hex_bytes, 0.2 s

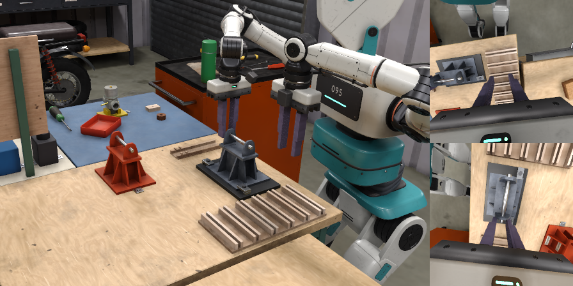R 61 604 1355, 0 100 0, -83 0 -56, 26. L 212 542 1132, 0 100 0, 56 0 -83, 41. Camera 1583, 2 43 90, 100 -4 0

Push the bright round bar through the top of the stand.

7E77FD7B3800800800C3F800800800800800800AE3
